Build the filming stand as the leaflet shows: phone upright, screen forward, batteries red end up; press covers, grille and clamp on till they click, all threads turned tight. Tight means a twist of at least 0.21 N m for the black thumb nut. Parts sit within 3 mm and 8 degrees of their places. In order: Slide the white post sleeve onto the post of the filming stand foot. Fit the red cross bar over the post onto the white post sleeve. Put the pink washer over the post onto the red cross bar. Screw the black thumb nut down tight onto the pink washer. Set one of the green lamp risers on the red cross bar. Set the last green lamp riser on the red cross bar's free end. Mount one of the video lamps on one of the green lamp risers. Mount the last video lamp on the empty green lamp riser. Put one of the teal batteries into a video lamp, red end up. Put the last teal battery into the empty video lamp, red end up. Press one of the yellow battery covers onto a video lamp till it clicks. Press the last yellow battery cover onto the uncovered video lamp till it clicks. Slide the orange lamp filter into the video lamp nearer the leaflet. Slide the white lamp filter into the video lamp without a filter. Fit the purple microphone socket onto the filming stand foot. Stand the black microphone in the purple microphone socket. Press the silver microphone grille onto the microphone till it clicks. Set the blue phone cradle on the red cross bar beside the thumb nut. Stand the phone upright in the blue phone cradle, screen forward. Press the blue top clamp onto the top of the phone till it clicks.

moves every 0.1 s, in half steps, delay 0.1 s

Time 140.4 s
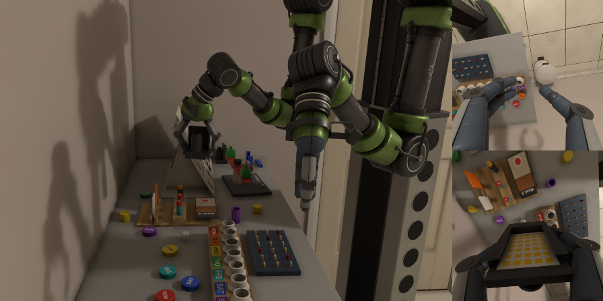C516 R479575523500600499598500480052t500466645i512535646m488535646e554560571 L536566418500600500483500402036t500527646i512474647m488474647e599560473

R452452569502510502500
R463462553
R476474535
R489486518500502500500
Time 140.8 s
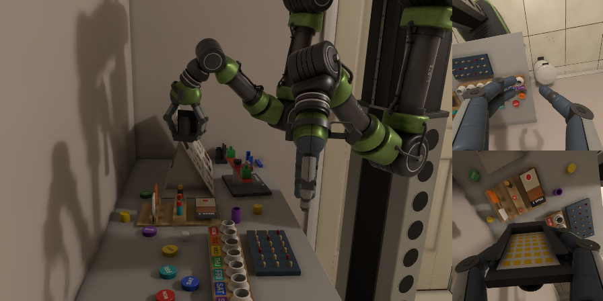C516 R470567535500600499597500475052t500466645i512535646m488535646e548559570 L536566419500600500483500402036t500527646i512474647m488474647e599560473

R497494508
hold
R502498500502500500500
hold
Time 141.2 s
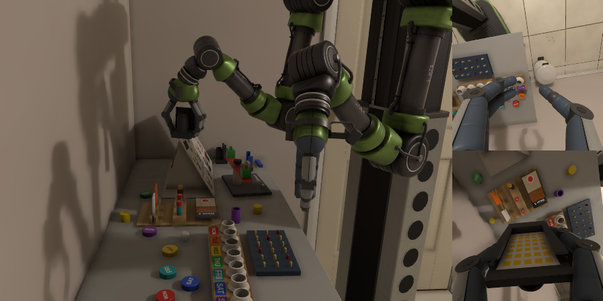C516 R469566537500600499596500474052t500466645i512535646m488535646e547559570 L536566419500600500483500402036t500527646i512474647m488474647e599560473

hold
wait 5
R502494500 L502494500
R502482500e500484500 L502482500e500484500
R502464500e500466500 L502464500e500466500
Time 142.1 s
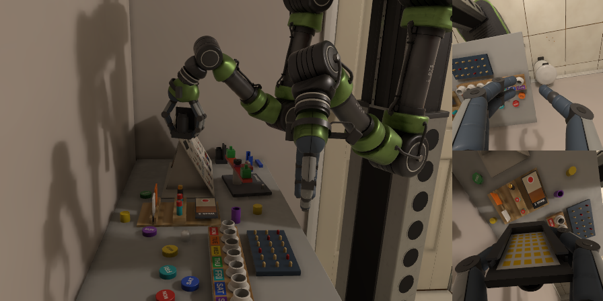C516 R469566536500600500597500474052t500466645i512535646m488535646e547559569 L536566418500600500483500402036t500527646i512474647m488474647e599560473

R504446501e498450500 L502446502e498450500
R504438503e494446497 L502438502e494446497
R504438503e494446497 L502438502e494446497
R502444502e496448499 L502444502e498448500
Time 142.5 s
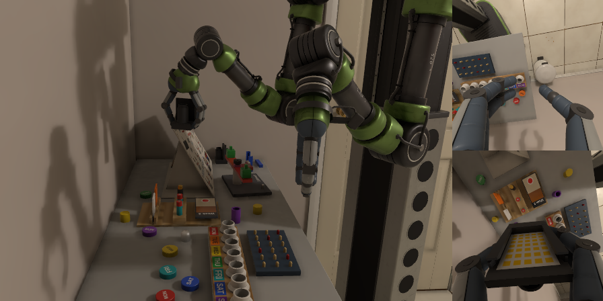C516 R469558536500600500597500474052t500466645i512535646m488535646e547552569 L536558418500600500483500402036t500527646i512474647m488474647e598553472

R500456500e504450503 L502458500e506450503
Re506466503 L502476500e507466505
hold
hold
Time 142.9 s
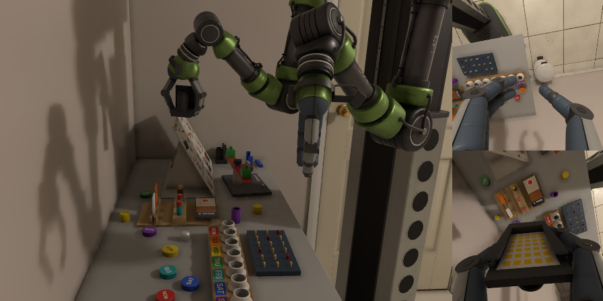C516 R469550536500600500597500474052t500466645i512535646m488535646e547543569 L536550418500600500483500402036t500527646i512474647m488474647e599544473

hold
hold
B498496500
B494484500
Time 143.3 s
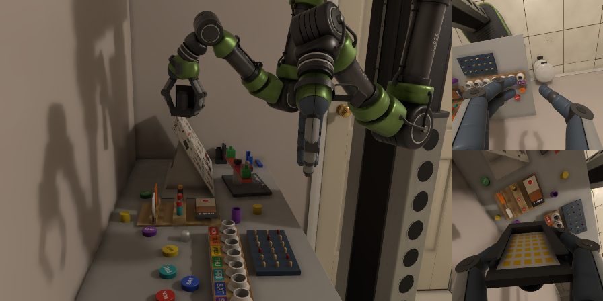C516 R469550536500600500597500474052t500466645i512535646m488535646e547543569 L536550418500600500483500402036t500527646i512474647m488474647e599544473

B489470500
B486461500
B485461500
R500498512498500500500 B488470500
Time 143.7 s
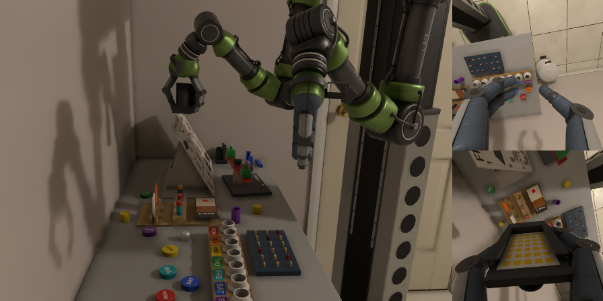C516 R468550550500600500597500474052t500466645i512535646m488535646e546543581 L535550432500600501483500402036t500527646i512474647m488474647e598544485

R503498494 B494485500
hold
hold
hold
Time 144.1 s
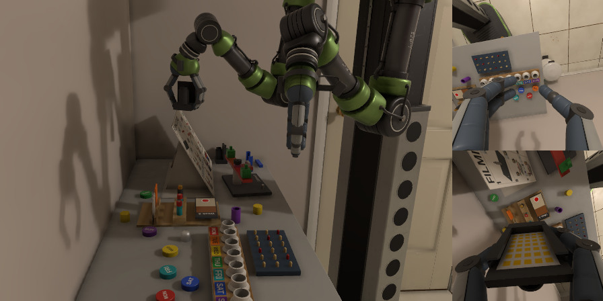C516 R468550558500600499597500474052t500466645i512535646m488535646e545543590 L534550440500600500483500402036t500527646i512474647m488474647e597544494

hold
hold
hold
hold
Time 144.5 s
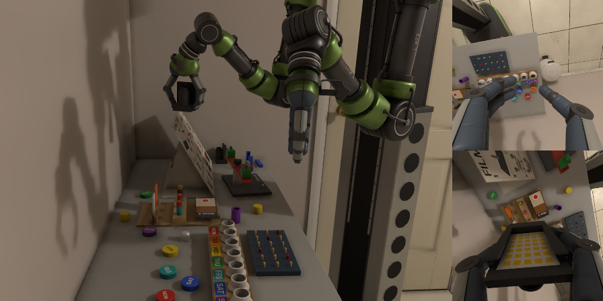C516 R468550556500600500597500474052t500466645i512535646m488535646e546543590 L534550438500600501483500402036t500527646i512474647m488474647e598544493

hold
hold
hold
hold
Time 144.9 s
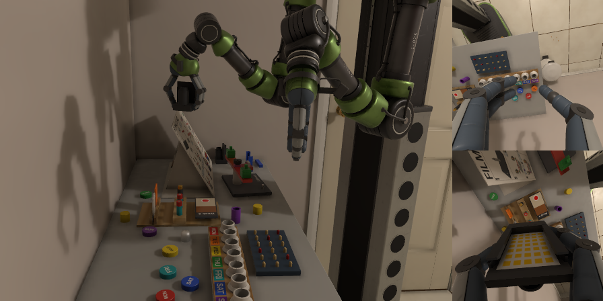C516 R468550557500600500597500474052t500466645i512535646m488535646e546543590 L534550439500600500483500402036t500527646i512474647m488474647e597544493

hold
R512508512
R521518518500502500500
R537530524500506500500
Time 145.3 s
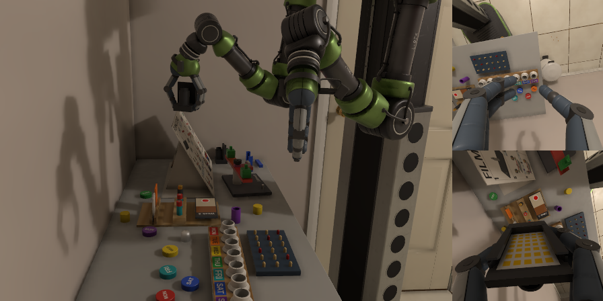C516 R469551557500600500597500474052t500466645i512535646m488535646e546543590 L534550439500600500483500402036t500527646i512474647m488474647e598544493

R548538530500512500500
R563548539500522500500
R575556549500532500500
R588564557500544500500
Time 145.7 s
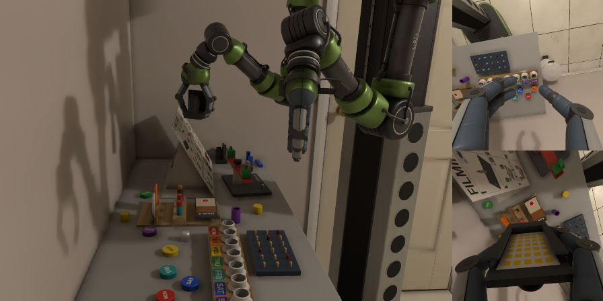C516 R477558563500600500594500465052t500466645i512535646m488535646e556544596 L534550439500600500483500402036t500527646i512474647m488474647e598544493

R597570564500554498500
R603572567500564498500
R603574567500570498500
R601578565500574500500
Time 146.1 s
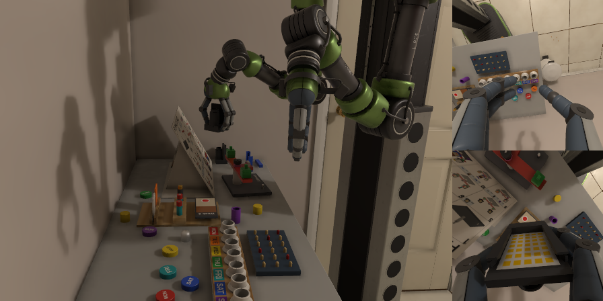C516 R494571573500600499577499436052t500466645i512535646m488535646e573543608 L535550439500600500483500402036t500527646i512474647m488474647e597544493

R595582562500576500500
R586584557500570500500
R575584549498564498500
R557580538498550498500t500525493i500476494m500476494
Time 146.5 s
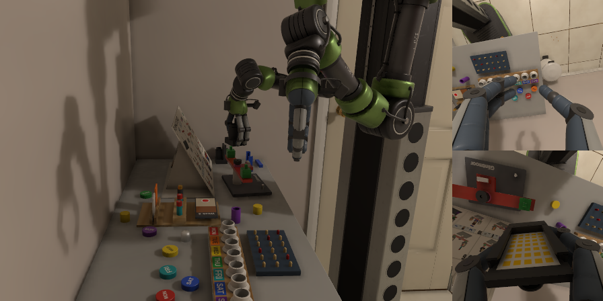C516 R510585584500600499542499409052t500466645i512535646m488535646e586538618 L534550439500600500483500402036t500527646i512474647m488474647e597544493

R540574527500536498500
R524560516500520500500
R513546508500510500500
R506528503
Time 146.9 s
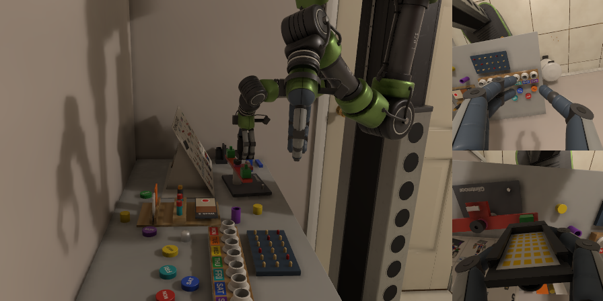C516 R517598588500600498523498403052t500466645i512535646m488535646e591536621 L534550439500600500483500402036t500527646i512474647m488474647e597544493

R504512501500502500500
R502502500
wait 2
R502500502
R502502502500500502500
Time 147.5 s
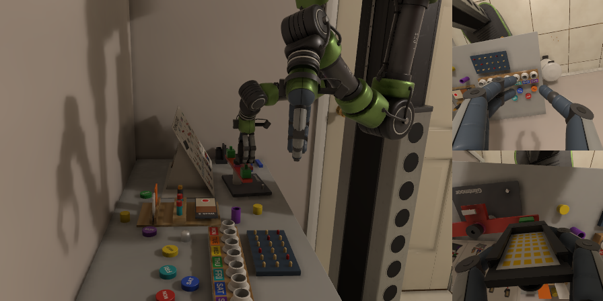C516 R518600588500600499521498402052t500466645i512535646m488535646e592536621 L534550439500600500483500402036t500527646i512474647m488474647e597544493

R502506502
R502508500
R502508500500500502500
R502510500
